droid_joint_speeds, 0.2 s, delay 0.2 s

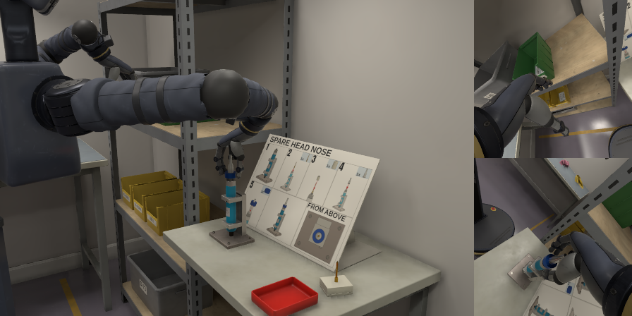R joints 106 66 -114 99 131 -65 -72, 469 -274 202, -1 -1 -100, -4 100 -1, 41, tips 16 19 125, 24 74 125, 6 75 125, -10 41 64, -22 39 59. L joints 114 45 -75 135 88 -101 89, 385 126 389, 0 0 -100, -100 0 0, 96, tips 15 12 123, 21 -106 124, 4 -106 125, -13 -107 122, -28 -104 102. Torso joints 676. Base. Camera -326 -1102 532, 68 69 -25, 71 -71 -1

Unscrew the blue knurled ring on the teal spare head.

[0.28, 0.27, -0.23, 0.62, -1.42, 0.53, 2.36, 0.58, 0.000, 0.000, 0.000, 0.000, 0.000, 0.000, 0.000, 0.000, 0.000, 0.000, -0.005, 0.001, 0.000, 0.000, 0.000, 0.00, -0.01, 0.00, 0.00, 0.00, 0.00, 0.01, 0.00, 0.000, 0.000, 0.000, 0.000, 0.000, 0.000, 0.000, 0.000, 0.000, 0.000, 0.000, 0.000, 0.000, 0.000, 0.000, 0.002, 0.000, 0.000, 0.00]
